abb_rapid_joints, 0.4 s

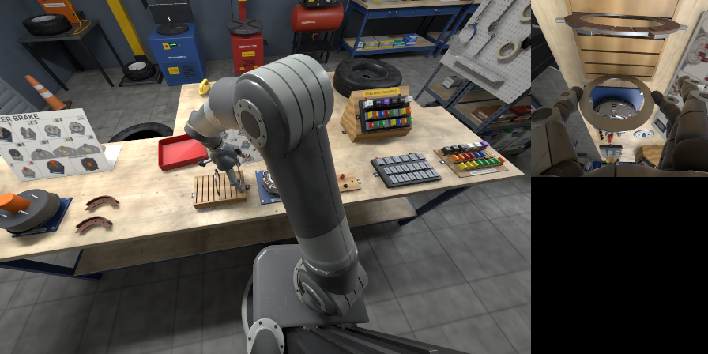R joints -38 25 1 106 -37 70 23, 477 251 113, 3 -29 -96, 99 13 0, 113, tips 0 -73 176, 30 100 174, 0 64 178, -30 100 174. Torso joints 747. Camera 12 154 745, 58 -2 -82, -4 -100 0
MoveAbsJ [-37.9,25.4,1.5,105.5,-36.6,70.1,22.9], vmax, fine, tool0;
g_MoveTo 113.2;
Set_thumb [0.0,-73.0,175.6];
Set_index [30.3,99.9,174.0];
Set_middle [0.0,63.5,178.0];
Set_ring [-30.3,100.0,174.4];
Set_torso [746.9];

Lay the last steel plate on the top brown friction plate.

MoveAbsJ [-33.2,16.8,2.6,103.0,-32.4,78.4,9.6], vmax, fine, tool0;
g_MoveTo 98.2;
Set_thumb [0.0,-67.0,176.2];
Set_index [30.3,98.2,174.4];
Set_middle [0.0,54.7,178.4];
Set_ring [-30.3,99.3,174.7];
